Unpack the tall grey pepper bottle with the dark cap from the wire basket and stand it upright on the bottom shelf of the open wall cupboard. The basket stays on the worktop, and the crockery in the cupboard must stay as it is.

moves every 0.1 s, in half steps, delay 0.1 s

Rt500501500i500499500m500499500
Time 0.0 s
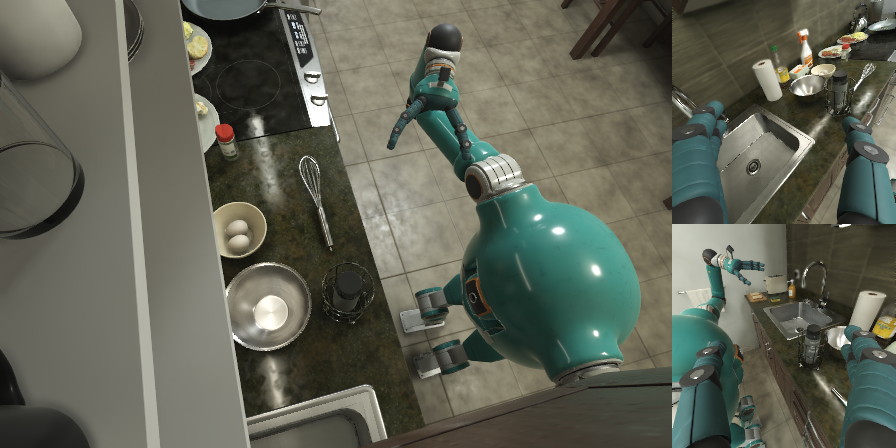C567 R558666361484522404401499516126t500425646i512574647m488574647e574724437 L568665224413531539548531582126t500575645i512426647m488426647e642709167

R495502496t500509500i500491500m500491500
R491506491498500501500t500512500i500488500m500488500
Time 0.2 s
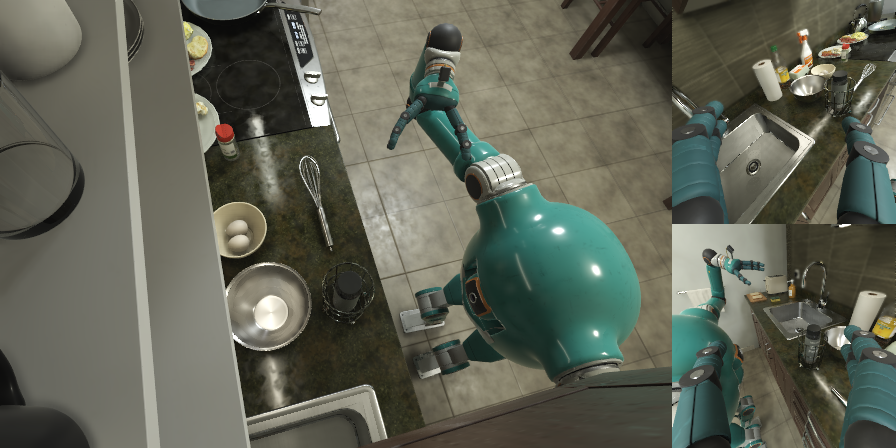C567 R558666361484522404401499516126t500426646i512573647m488573647e574724437 L568665224413531539548531582126t500575645i512426647m488426647e642709167

R481514481496500500500t500511499i500489499m500489499
R470522468496500500500t500508499i500490499m500490499
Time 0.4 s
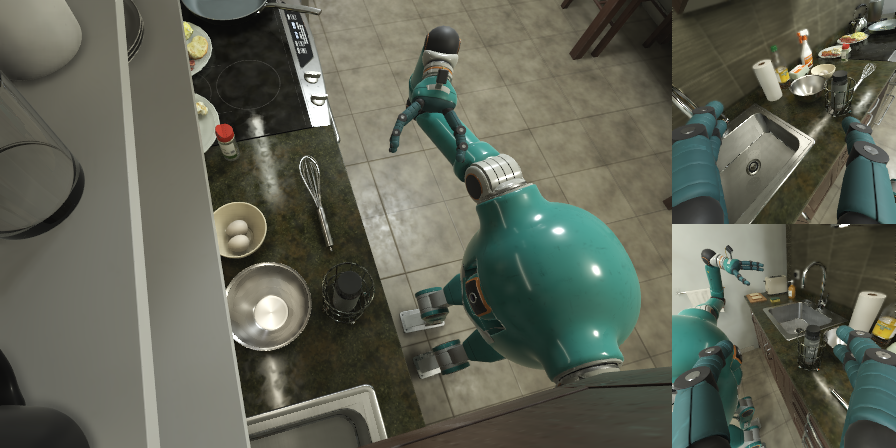C567 R556667360484521403401499516111t500435646i512563647m488563647e574725437 L568665224413531539548531582126t500575645i512426647m488426647e642709167

R456530455494500501500t500506500i500489500m500489500
R446536445492500502500t500506500i500488500m500488500
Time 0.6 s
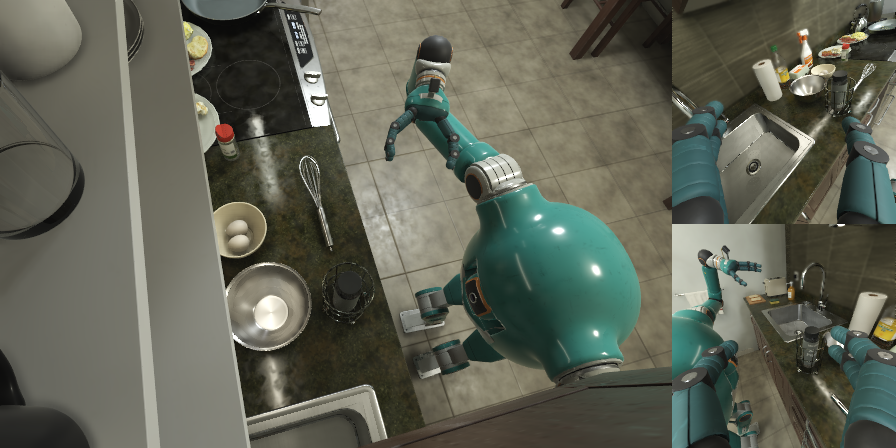C567 R552669356485519403401500516100t500440645i512557646m488557646e574727436 L568665224413531539548531582126t500575645i512426647m488426647e642709167

R441542438489500501500t500506500i500495500m500495500
R439546435489500501500t500507500i500495500m500495500
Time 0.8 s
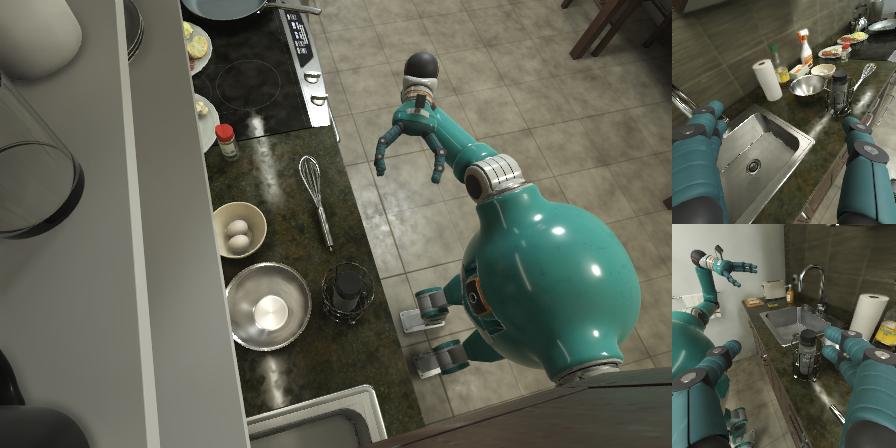C567 R546673349485515402401500515089t500444646i512550647m488550647e573730435 L568665224413531539548531582126t500575645i512426647m488426647e642709167

R441548434490500503500i500499500m500499500e493524486
R442548431492500502500t500504501i500492500m500492500e485518483
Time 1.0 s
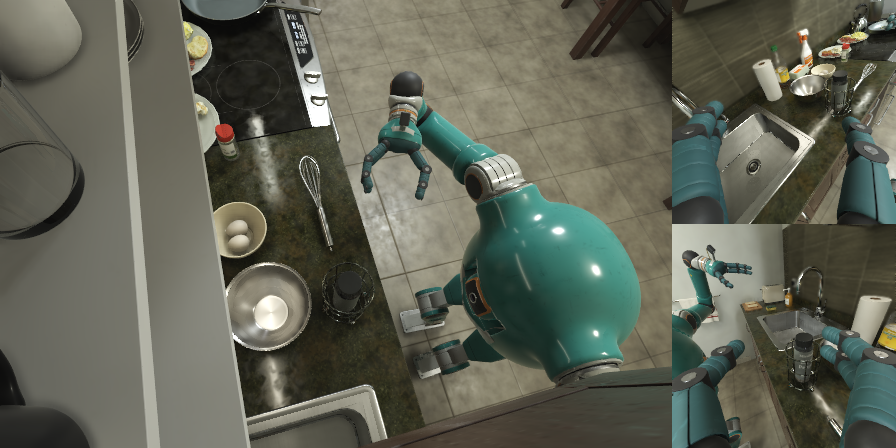C567 R539678342485511402401500515084t500448646i512549647m488549647e572734433 L568665224413531539548532582126t500575645i512426647m488426647e642709167

R444548432492500502500t500501500i500499500m500499500e478518480
R446548431492500502500t500502500i500497500m500497500
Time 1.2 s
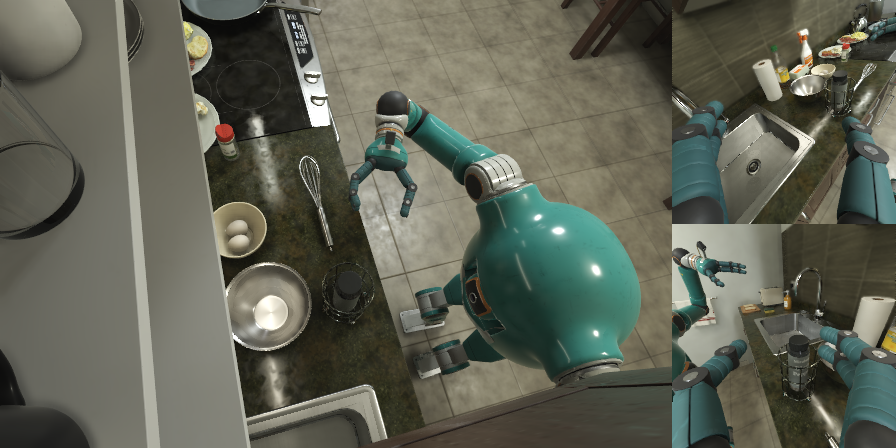C567 R533683335486508401401500514079t500449646i512545647m488545647e570736431 L568665224413531539548532582126t500575645i512426647m488426647e642709167

R453542441494502501500t500514499i500491500m500491500
R462534452496502500500t500502500i500502500m500502500
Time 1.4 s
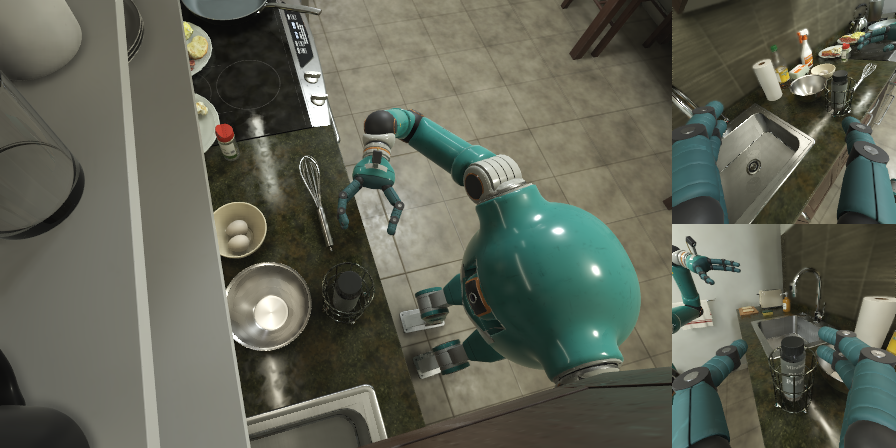C567 R527688327486505401401500514077t500451646i512545647m488545647e567738428 L568665224413531539548531582126t500575645i512426647m488426647e642709167

R471526466496500500500i500504500m500504500
R481518476
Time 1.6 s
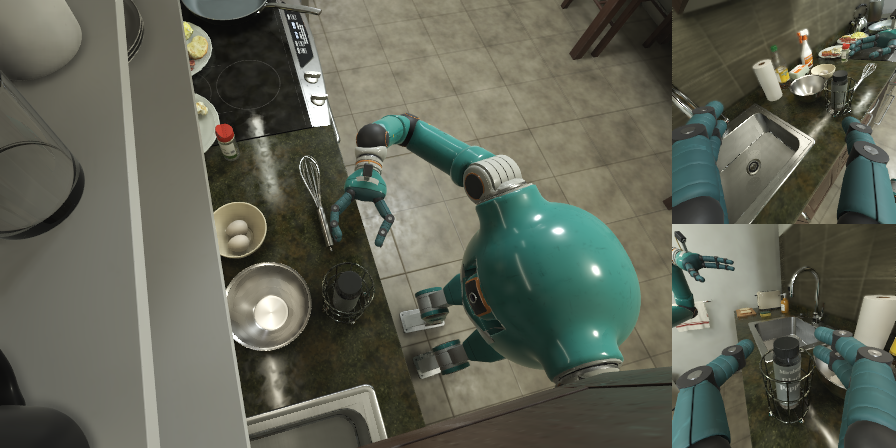C567 R524691323486503401401500514070t500456646i512543647m488543647e565739426 L568665224413531539548532582126t500575645i512426647m488426647e642709167

R489510488
hold
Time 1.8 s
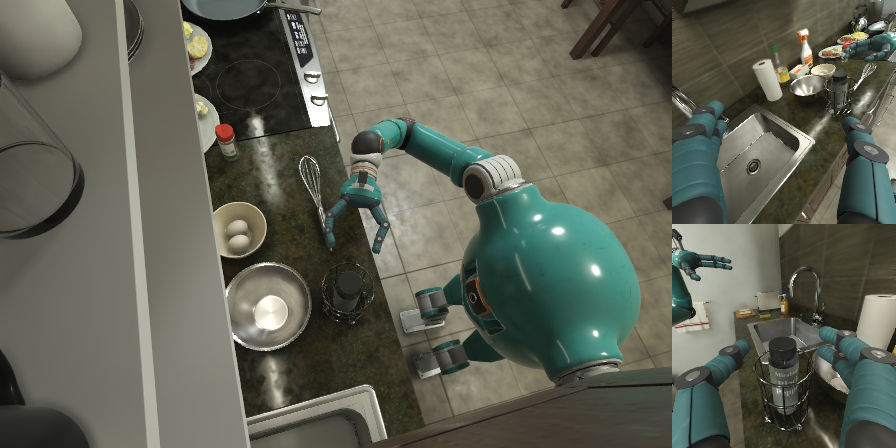C567 R522693320486502401401500514077t500453646i512546647m488546647e563741424 L568665224413531539548532582126t500575645i512426647m488426647e642709167

hold
R500500500t500501500i500499500m500499500
R501506493t500505500i500495500m500495500
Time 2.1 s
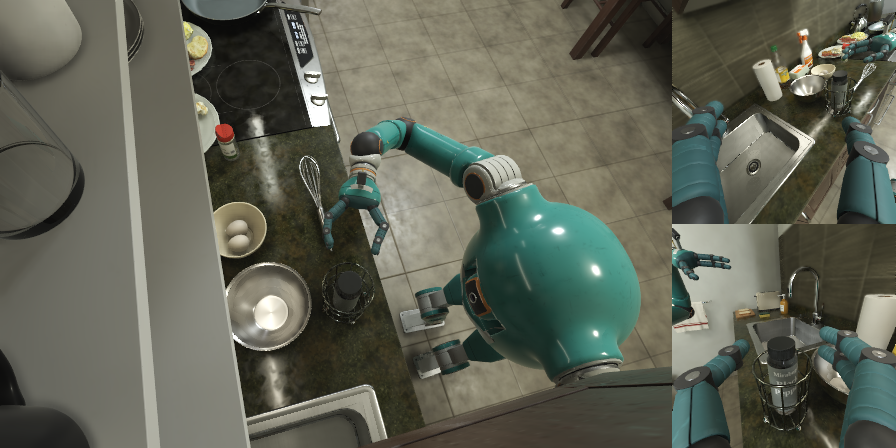C567 R522693320486502401401500514077t500452646i512547647m488547647e563741424 L568665224413531539548532582126t500575645i512426647m488426647e642709167

R502512486
R502522474i500495500m500495500
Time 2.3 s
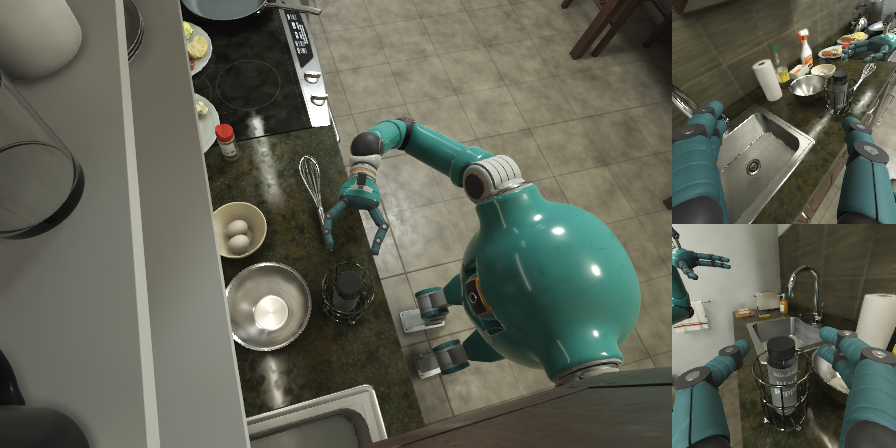C567 R522694320486502401401500514075t500454646i512546647m488546647e563741424 L568665224413531539548531582126t500575645i512426647m488426647e642709167

R501530463498502501500t500504500i500495500m500495500
R501532459t500501500i500499500m500499500
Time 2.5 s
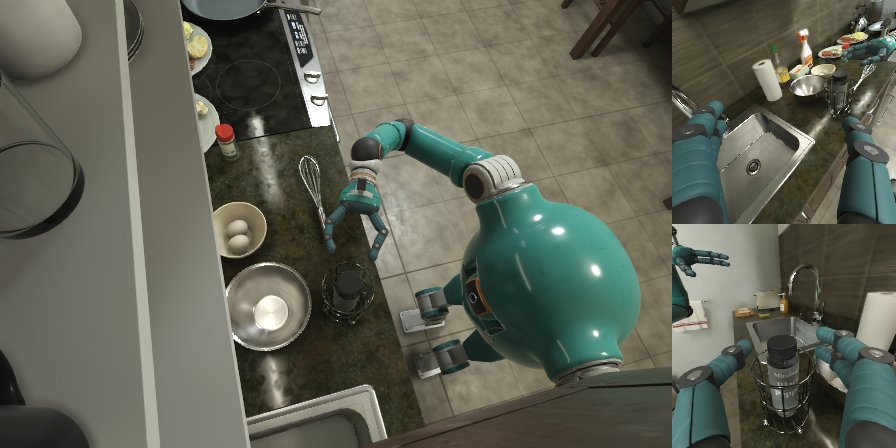C567 R522696317486502401401500514068t500457646i512542647m488542647e562741423 L568665224413531539548531582126t500575645i512426647m488426647e642709167

R501532459t500507499i500495500m500495500
R499528464t500502500i500498500m500498500
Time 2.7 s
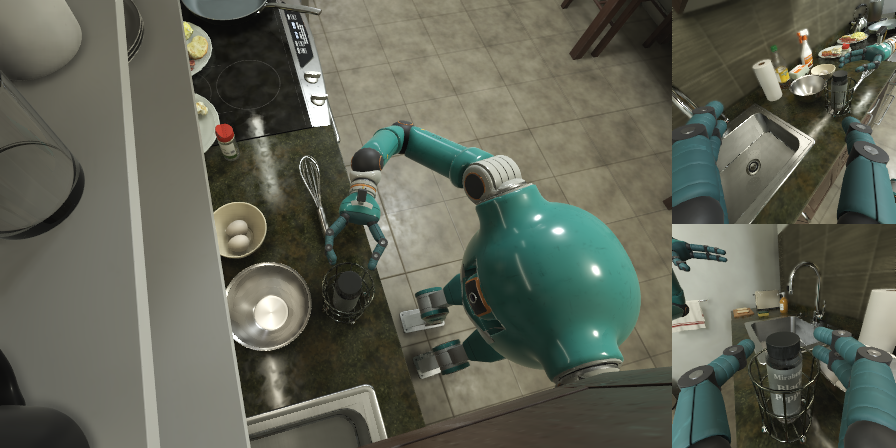C567 R522699313485501401401500515065t500458646i512540647m488540647e562743421 L568665224413531539548531582126t500575645i512426647m488426647e642709167

R499520471t500508499i500493499m500493499
R499512480t500499500i500501500m500501500
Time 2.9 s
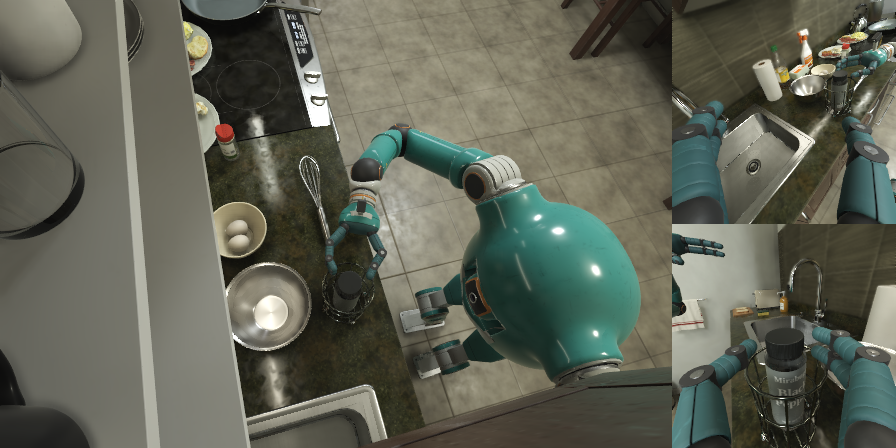C567 R522703308485501401401500515060t500461645i512538647m488538647e560744420 L568665224413531539548531582126t500575645i512426647m488426647e642709167

R498506488i500501500m500501500
hold
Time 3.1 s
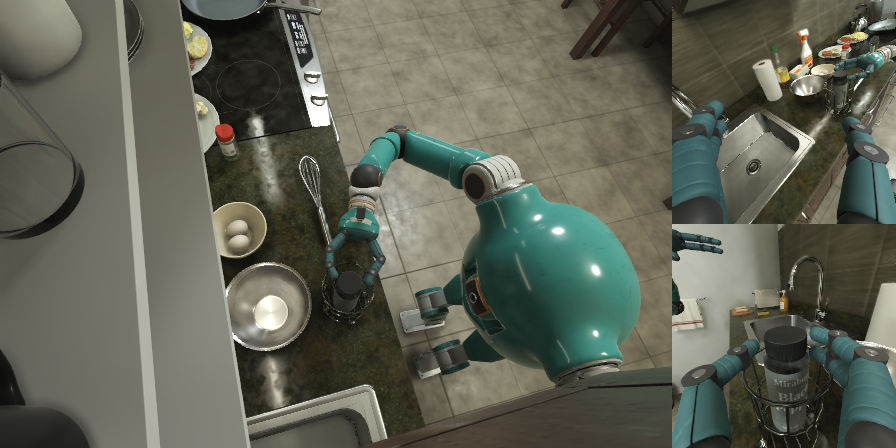C567 R521704306485501401401500515055t500464645i512536646m488536646e559744419 L568665224413531539548531582126t500575645i512426647m488426647e642709167

Ri500501500m500501500
Rt500504500i500496500m500496500
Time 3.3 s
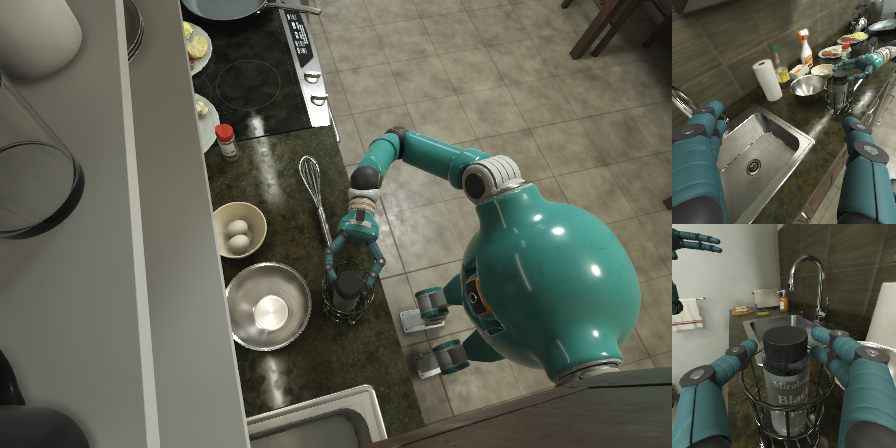C567 R521704305485501401401500515060t500461645i512538646m488538646e559744418 L568665224413531539548532582126t500575645i512426647m488426647e642709167

Rt500505500i500495500m500495500
Rt500505500i500495500m500495500
Rt500505500i500495500m500495500
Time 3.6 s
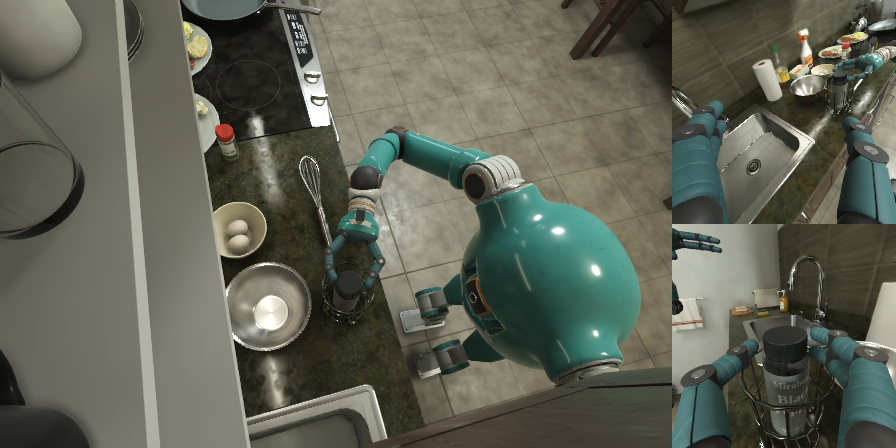C567 R521704305485501401401500515054t500464645i512535646m488535646e559744418 L568665224413531539548531582126t500575645i512426647m488426647e642709167

Rt500505500i500495500m500495500
Rt500505500i500495500m500500501
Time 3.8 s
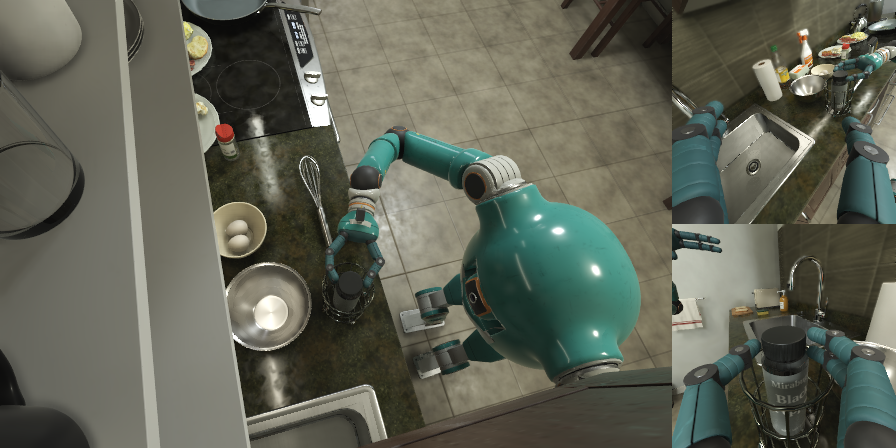C567 R521704305485501401401500515049t500466645i512533646m488533647e559744418 L568665224413531539548531582126t500575645i512426647m488426647e642709167

Rt500499500i500495500m500501500
Rt500504499i500498499m500496499
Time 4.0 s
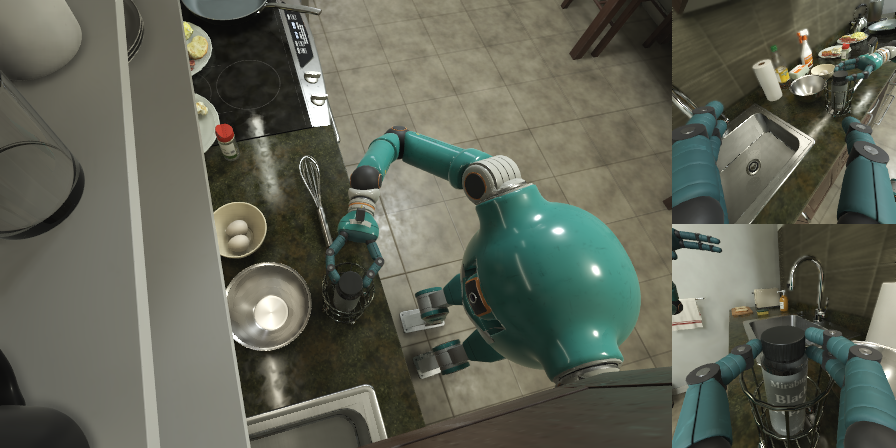C567 R521704305485501401401500515046t500468646i512531647m488533647e559744418 L568665224413531539548531582126t500575645i512426647m488426647e642709167

Rt500510497i500493498m500491498
Rt500517495i500489497m500487497
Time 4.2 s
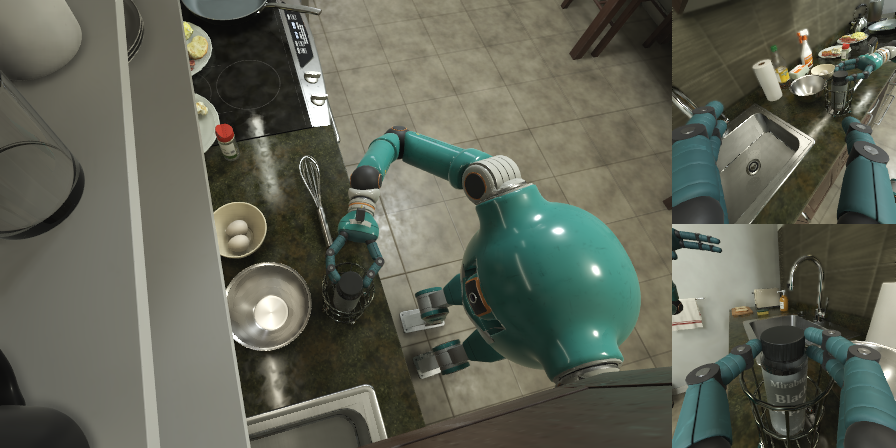C567 R521704305485501401401500515047t500467646i512530647m488533647e559744418 L568665224413531539548531582126t500575645i512426647m488426647e642709167

Rt500517495i500488497m500487497
Rt500517496
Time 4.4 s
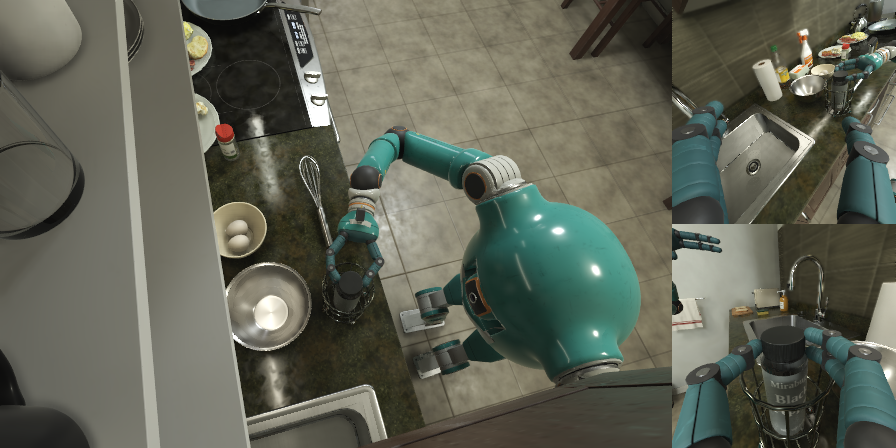C567 R521704305485501401401500515044t500469645i512530646m488532646e559744418 L568665224413531539548531582126t500575645i512426647m488426647e642709167

Ri500487497
hold
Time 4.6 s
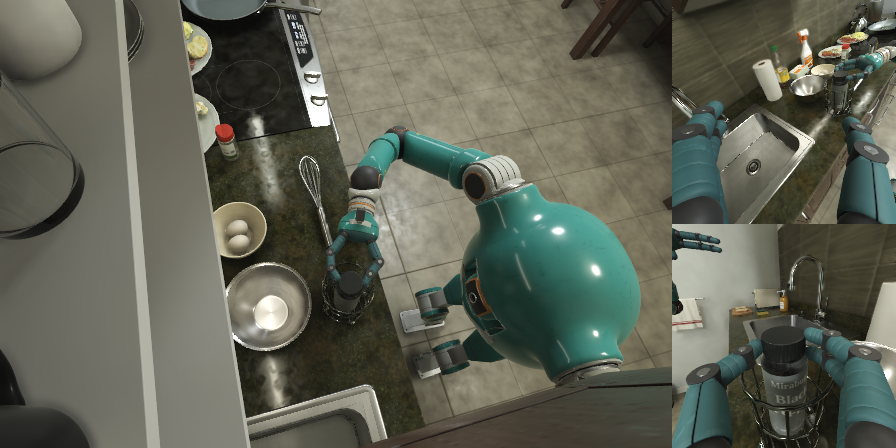C567 R521704305485501401401500515043t500470645i512529646m488531646e559744418 L568665224413531539548531582126t500575645i512426647m488426647e642709167

hold
R502492499501500502500 L503492501
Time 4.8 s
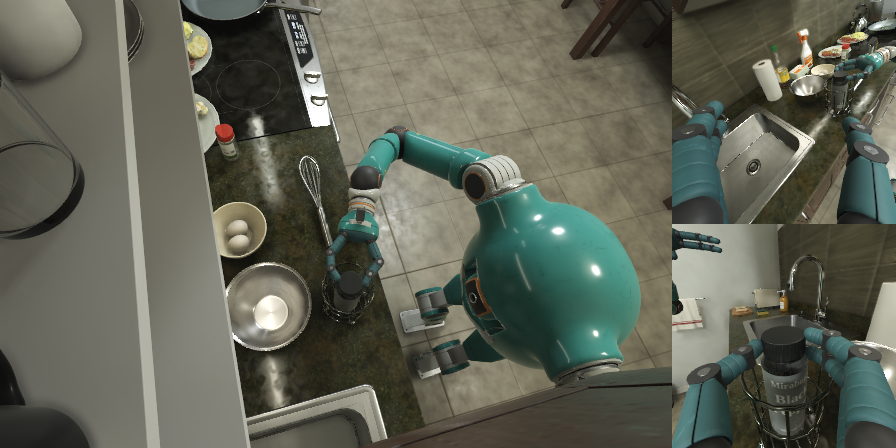C567 R521704305485501401401500515043t500470645i512529646m488531646e559744418 L568665224413531539548531582126t500575645i512426647m488426647e642709167

R503474501e501478497 L505476502499500503500e484486499
R503454501499500503500e508464494 L508458503e477474503
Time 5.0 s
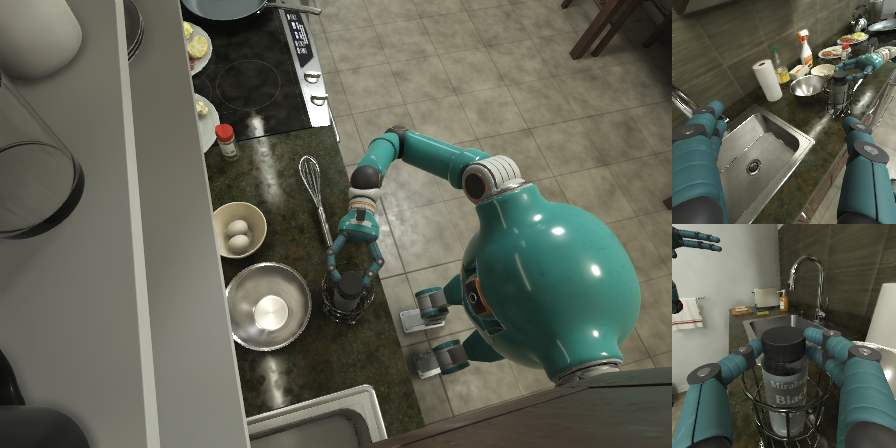C567 R521703305485502401401499515043t500470645i512529646m488531646e558744418 L568664224413531539548532582126t500575645i512426647m488426647e642709167

R503444501499500503500e511456490 L507446501499500503500e484460504
R503450501e512458489 L503452501e492460506
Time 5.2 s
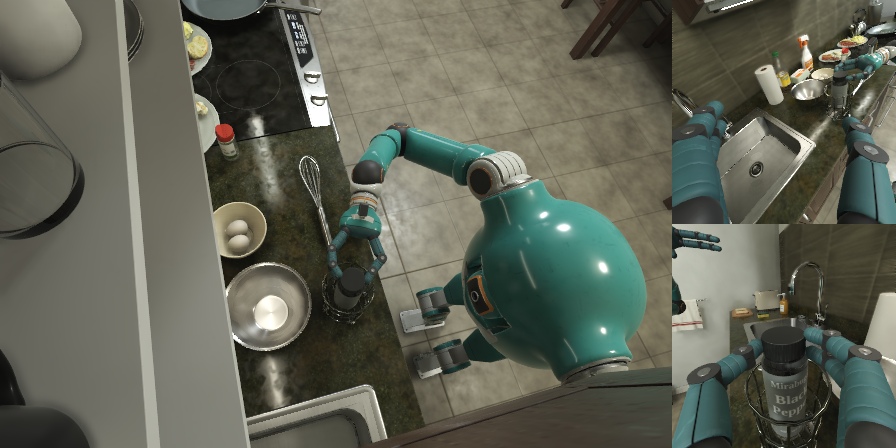C567 R522697305485501401401498515043t500470645i512529646m488531646e559740418 L569657224413529539547533582126t500575645i512426647m488426647e639706168

R500464500e518462491 L497464499e497466508
R496486497501500497500e524474490 L492482497501500497500e503480510
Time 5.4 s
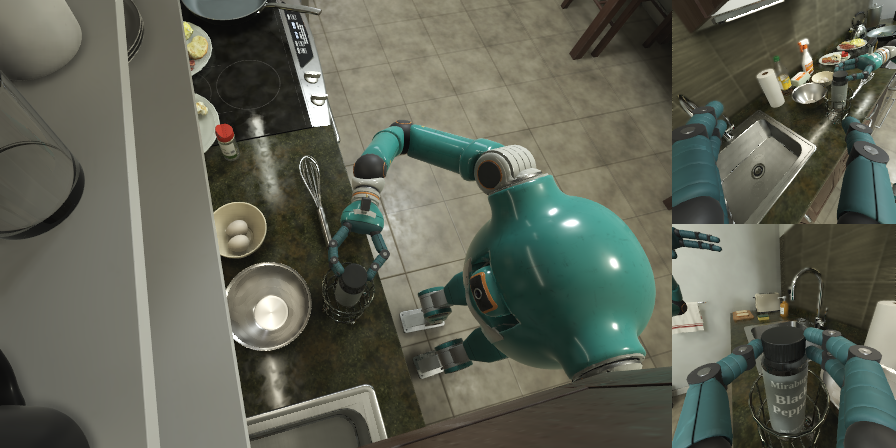C567 R522691306485501401401498515043t500470645i512529646m488531646e560735416 L570652225413529539547533582126t500575645i512426647m488426647e638701168

R495506498 L487502498502500495500e497498506
R496510500501500497500 L492510497
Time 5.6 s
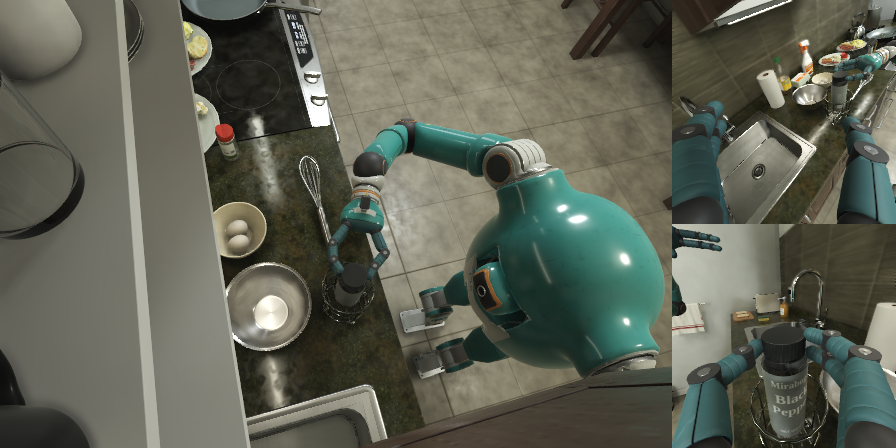C567 R522690305485501401401499515043t500470645i512529646m488531646e562732415 L569650224413530539548532582126t500575645i512426647m488426647e638698169

hold
hold
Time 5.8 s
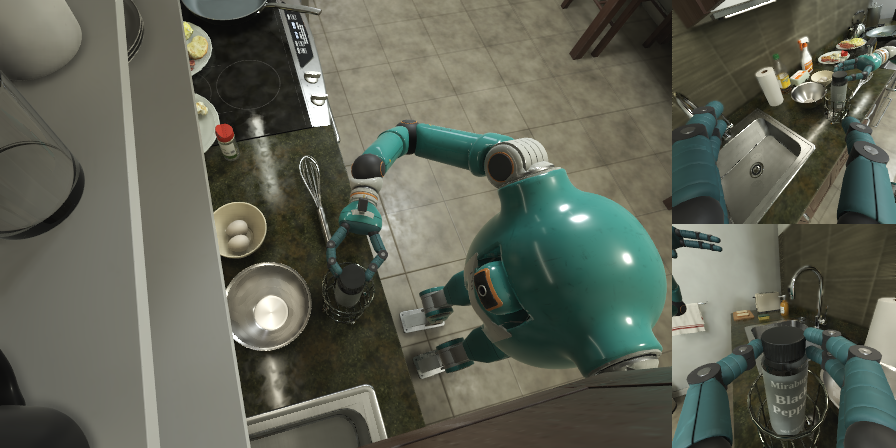C567 R521692305485502401401500515043t500470645i512529646m488531646e564732415 L568652224414531539548531582126t500575645i512426647m488426647e638699170

R502496499
hold
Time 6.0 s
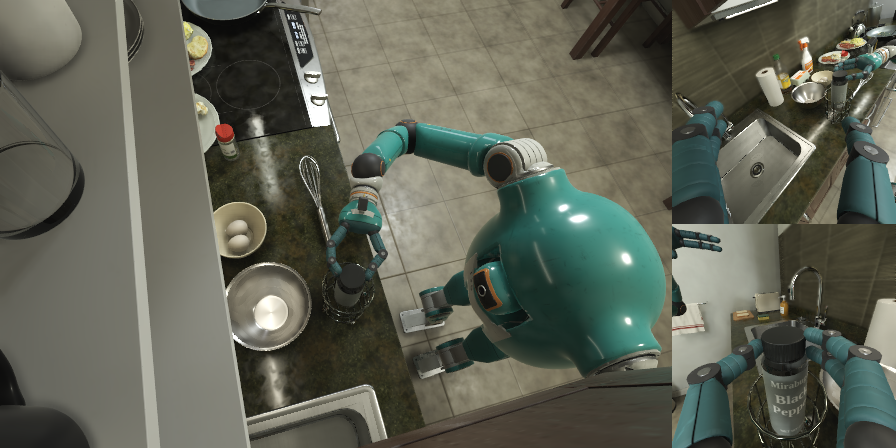C567 R521691305485502401401500515043t500470645i512529646m488531646e563732415 L568652224413531539548531582126t500575645i512426647m488426647e637699170

R500498500 L500498500
hold
hold
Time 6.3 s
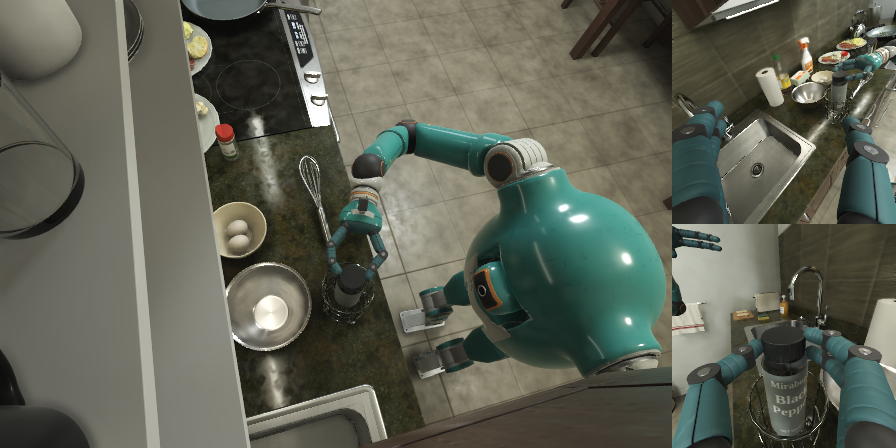C567 R521691305485502401401500515043t500470645i512529646m488531646e563732415 L568652224413531539548531582126t500575645i512426647m488426647e638699170

hold
hold
R500490500
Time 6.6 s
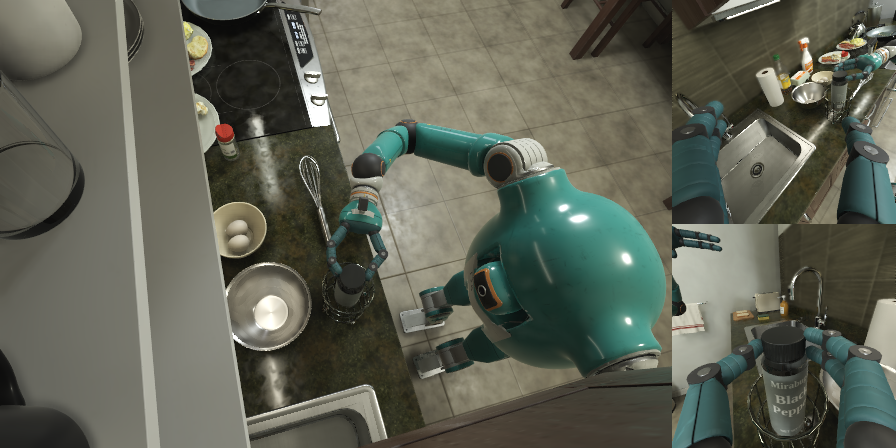C567 R521691305485502401401500515043t500470645i512529646m488531646e563732415 L568652224413531539548531582126t500575645i512426647m488426647e638699170

R500478500
R500460500
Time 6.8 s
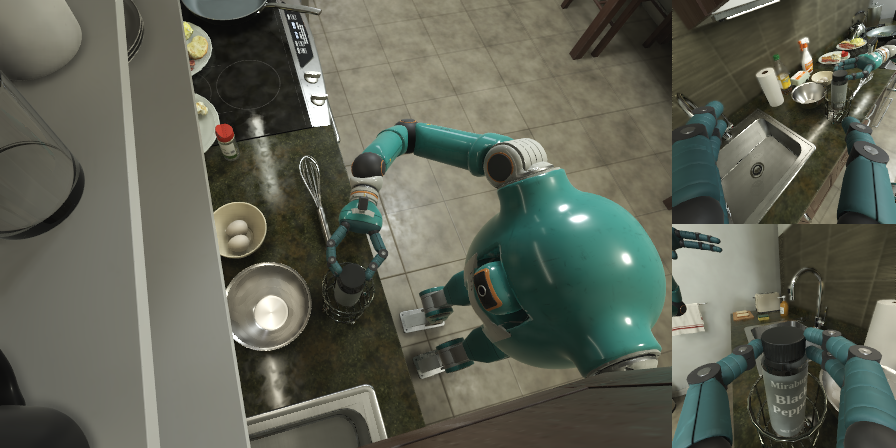C567 R521690305485502401401500515043t500470645i512529646m488531646e563732415 L568652224413531539548531582126t500575645i512426647m488426647e638699170

R500444500
R500426500500502500500
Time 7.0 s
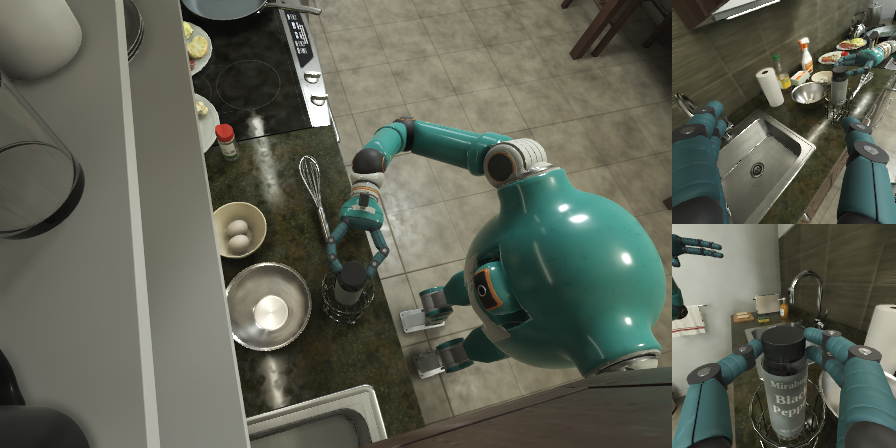C567 R521685305485502401401500515043t500470645i512529646m488531646e561729415 L568652224413531539548531582126t500575645i512426647m488426647e638699170

R498412501
R494402501498506501500
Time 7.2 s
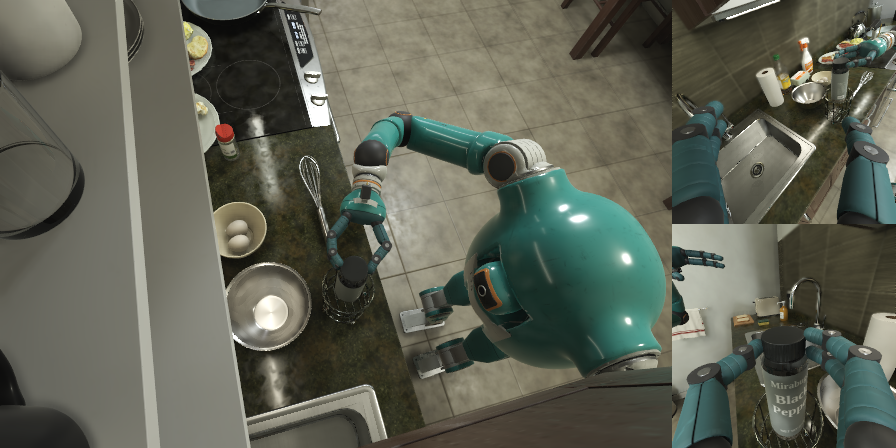C567 R521677305485502401401500515043t500470645i512529646m488531646e557724415 L568652224413531539548531582126t500575645i512426647m488426647e638699170

R489398501498510501500
R483398502500516500500
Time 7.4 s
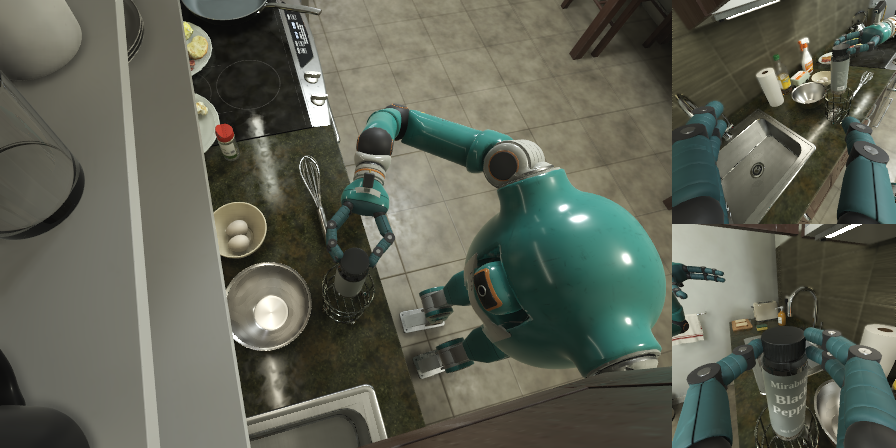C567 R520666305482502402402499518043t500470645i512529646m488531646e552716415 L568652224413531539548531582126t500575645i512426647m488426647e638699170

R477398503499522498500
R472394503498528501500
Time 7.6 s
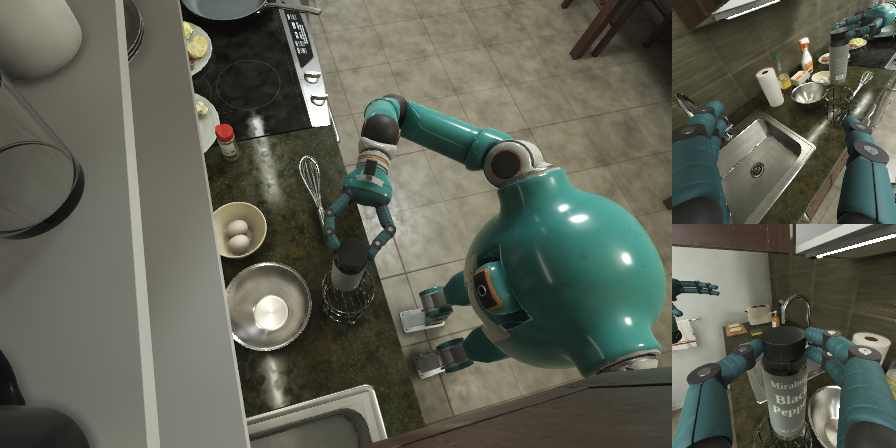C567 R518655305476502403403500524043t500470645i512529646m488531646e548707415 L568652224413531539548531582126t500575645i512426647m488426647e638699170

R468394503498532501500
R468394503498534501500
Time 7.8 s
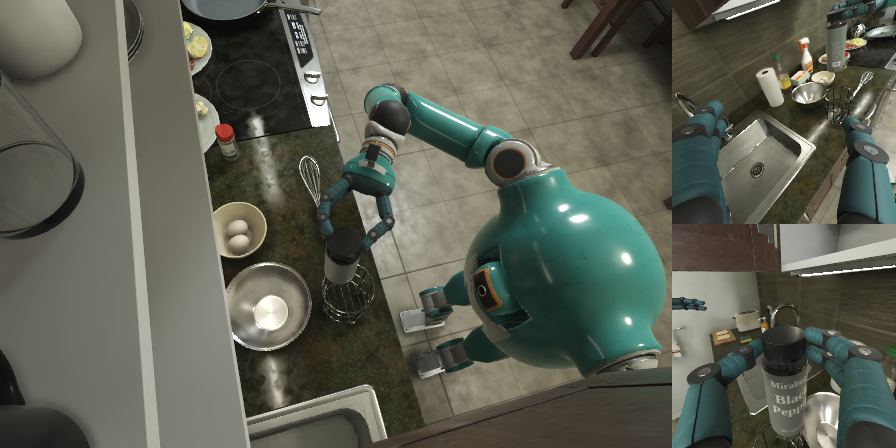C567 R514644306465502406406499535043t500470645i512529646m488531646e545696414 L568652224413531539548531582126t500575645i512426647m488426647e638699170

R468394503498536501500
R471392501497536499500
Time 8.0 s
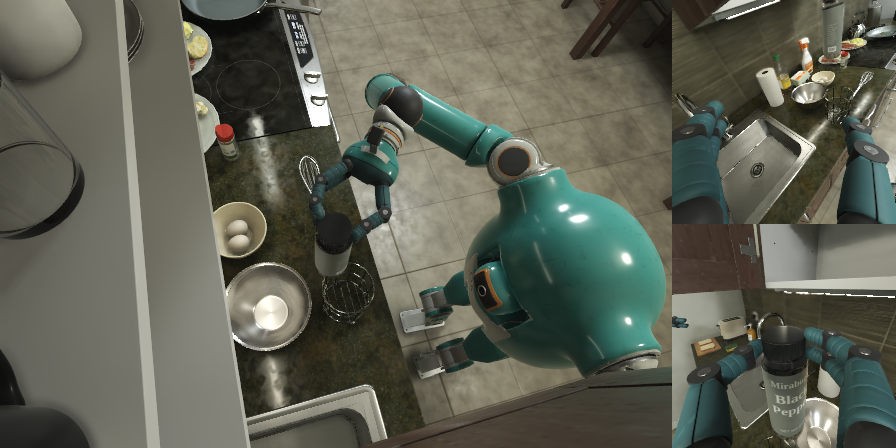C567 R510632306454502411411500546043t500470645i512529646m488531646e542686412 L568652224413531539548531582126t500575645i512426647m488426647e638699170

R473392500497538499500
R473394500500538500500
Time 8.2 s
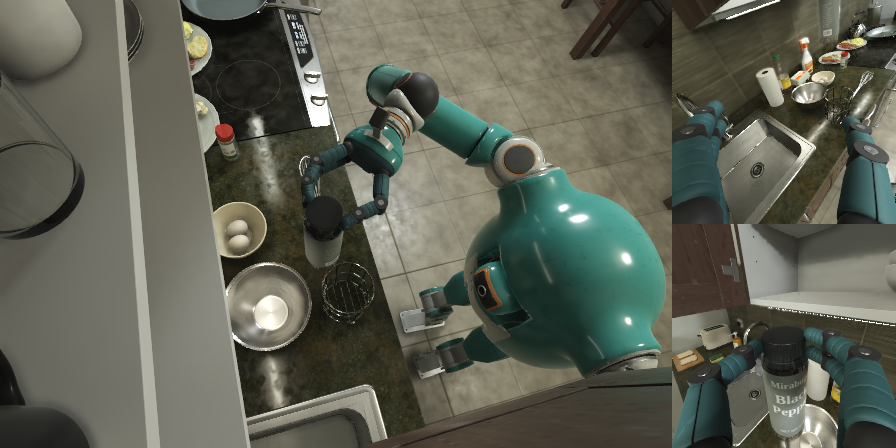C567 R507621306442502419419500558043t500470645i512529646m488531646e540676407 L568652224413531539548531582126t500575645i512426647m488426647e638699170

R473394500500538500500
R472392499498538501500
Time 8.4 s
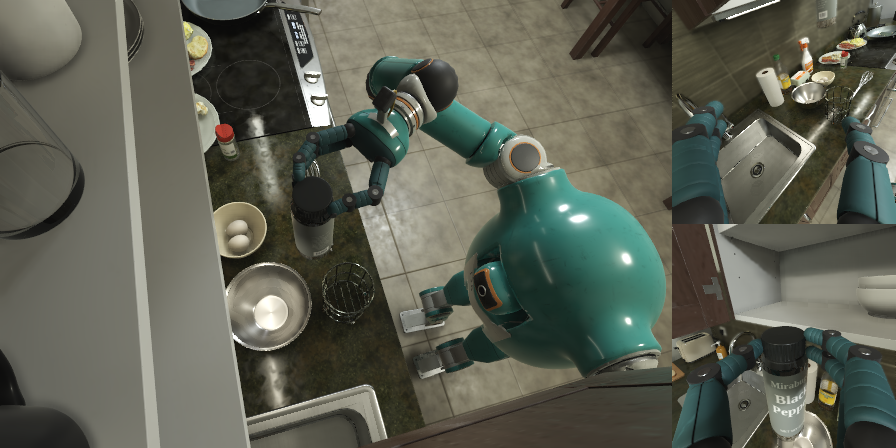C567 R503609306431502428428500569043t500470645i512529646m488531646e538665401 L568652224413531539548531582126t500575645i512426647m488426647e638699170

R472394499498538501500
R472398499500536500500
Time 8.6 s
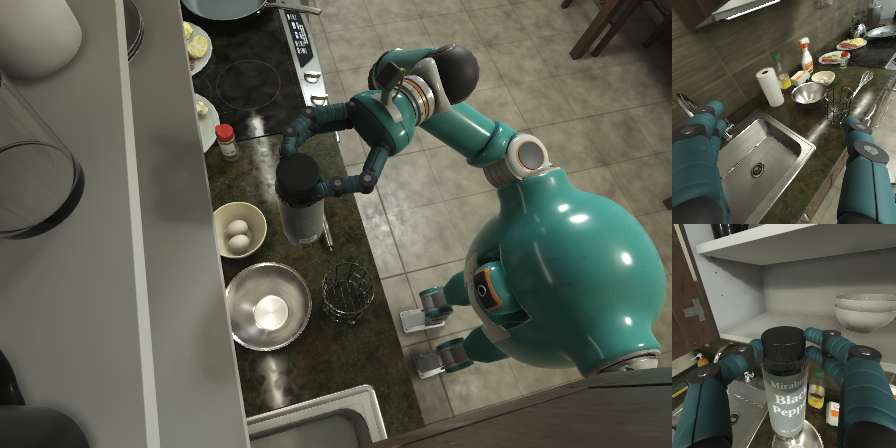C567 R500598306421502438438501579043t500470645i512529646m488531646e538655393 L568652224413531539548531582126t500575645i512426647m488426647e638699170

R474402498501534502500
R477416499501530502500
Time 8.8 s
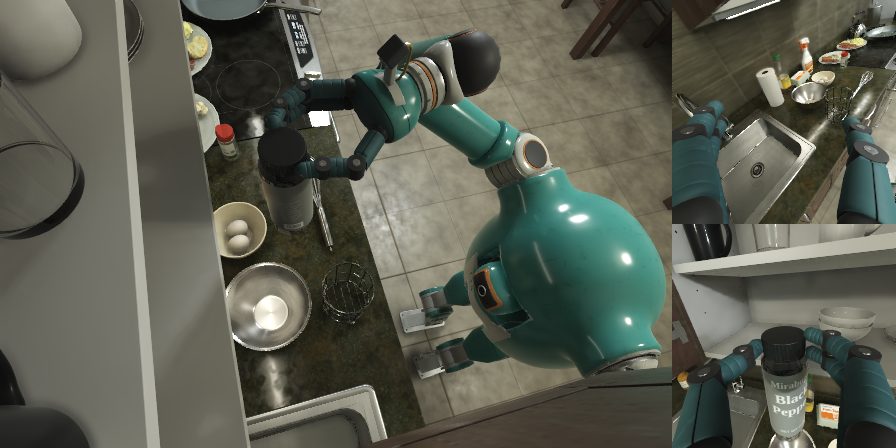C567 R496587307414502450450501586043t500470645i512529646m488531646e539645385 L568652224413531539548531582126t500575645i512426647m488426647e638699170

R481434499501524502500
R488454499498516501500
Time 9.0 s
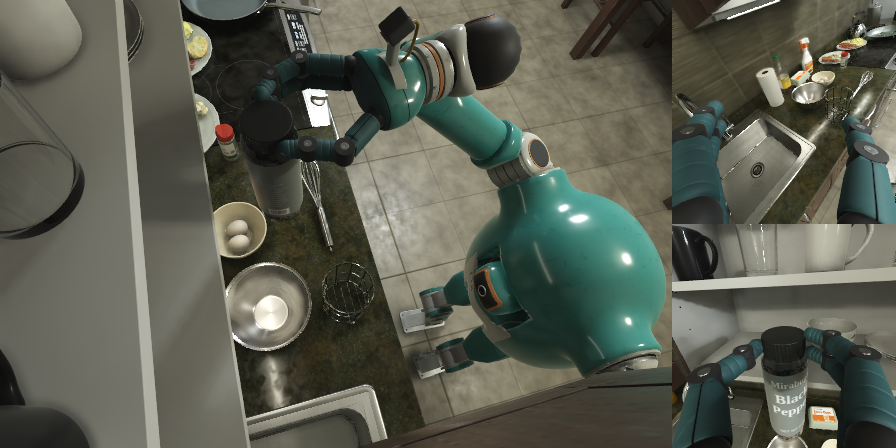C567 R493578307409503459459500591043t500470645i512529646m488531646e542637378 L568652224413531539548531582126t500575645i512426647m488426647e638699170

R494472501498510501500
R496486500
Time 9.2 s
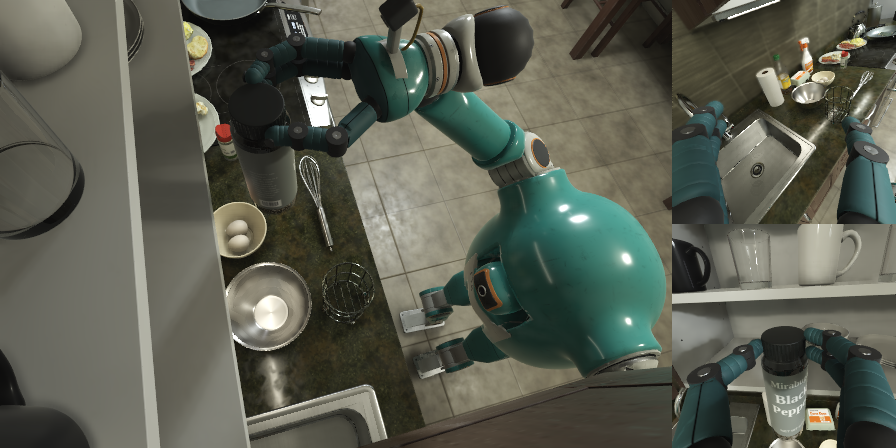C567 R492574307407502464464501593043t500470645i512529646m488531646e544633373 L568652224413531539548531582126t500575645i512426647m488426647e638699170

R500496500501502502500
hold
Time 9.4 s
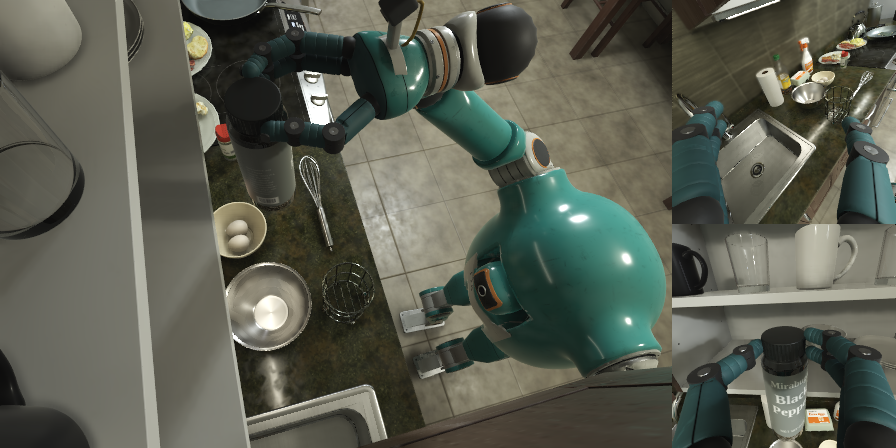C567 R492573307406502465465500594043t500470645i512529646m488531646e545631372 L568652224413531539548531582126t500575645i512426647m488426647e638699170

hold
R489500497
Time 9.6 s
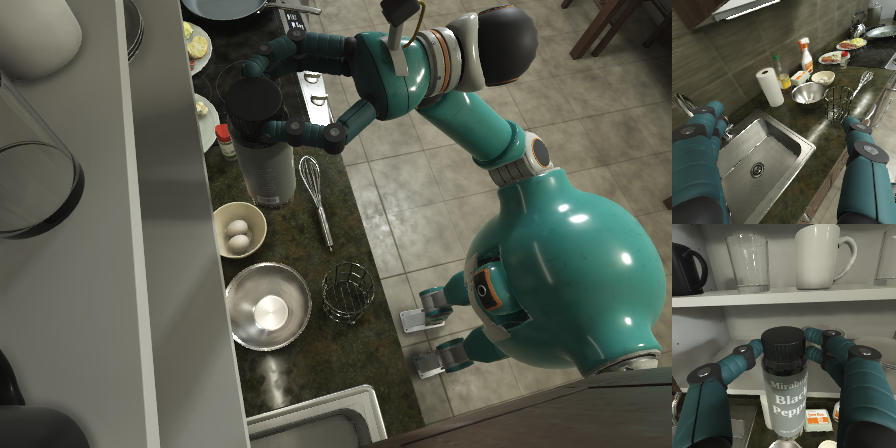C567 R492573307406502465465500594043t500470645i512529646m488531646e545631372 L568652224413531539548531582126t500575645i512426647m488426647e638699170

R476502492
R457504486
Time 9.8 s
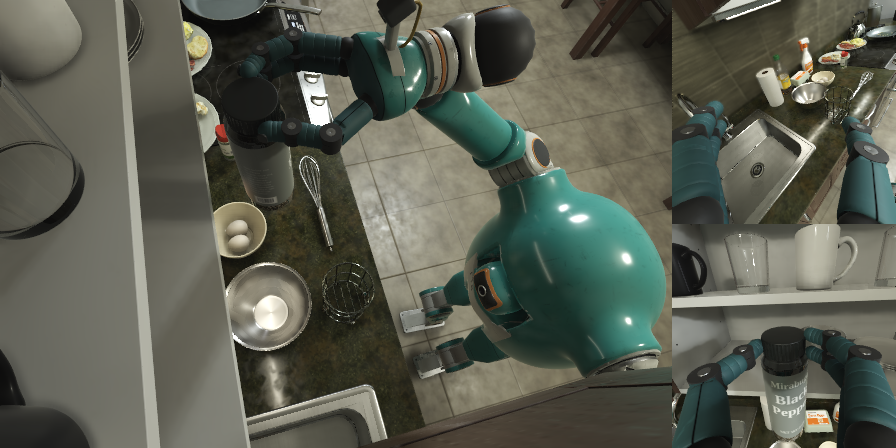C567 R490573306406502465465500594043t500470645i512529646m488531646e545631372 L568652224413531539548531582126t500575645i512426647m488426647e638699170

R441504481
R433506479
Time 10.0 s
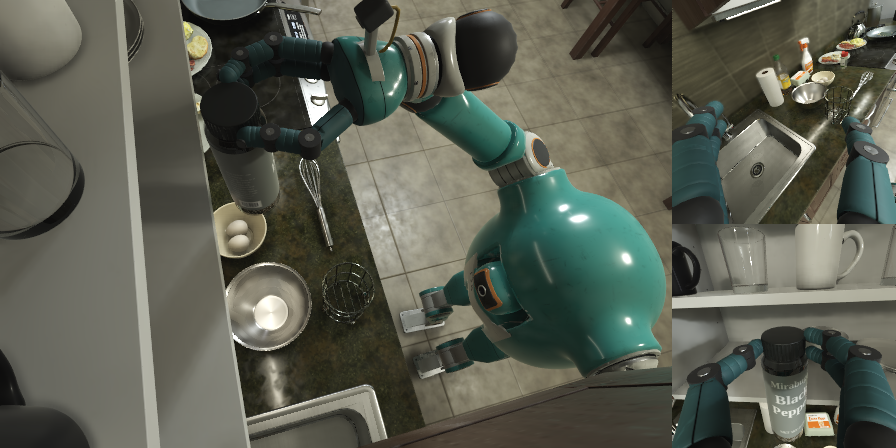C567 R485573305406502465465500594043t500470645i512529646m488531646e544632370 L568652224413531539548531582126t500575645i512426647m488426647e638699170

R431506480
R431506480
